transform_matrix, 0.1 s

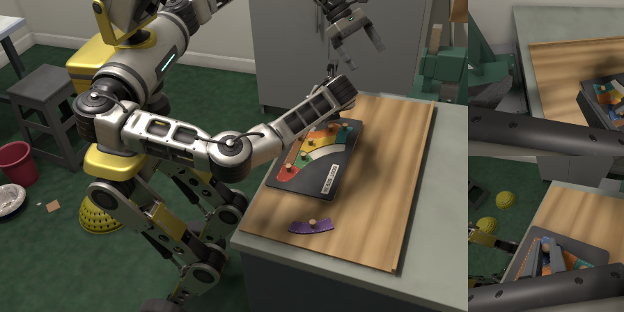R 457 121 67, -31 61 -72, 89 45 0, 13. L 550 298 131, 61 -35 -71, -50 -87 0, 110. Base. Camera 631 -850 809, -31 68 -66, 94 31 -12
right matrix: -0.328 0.892 -0.311 0.457 0.646 0.452 0.615 0.121 0.689 0.001 -0.724 0.067; gripper: 0.013
left matrix: 0.615 -0.498 0.611 0.550 -0.350 -0.867 -0.354 0.298 0.706 0.004 -0.708 0.131; gripper: 0.110
base: 0.000 0.000 0.000

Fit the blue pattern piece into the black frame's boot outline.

right matrix: -0.327 0.893 -0.310 0.458 0.647 0.451 0.615 0.123 0.689 0.001 -0.725 0.063; gripper: 0.000
left matrix: 0.615 -0.498 0.611 0.550 -0.350 -0.867 -0.355 0.297 0.706 0.004 -0.708 0.131
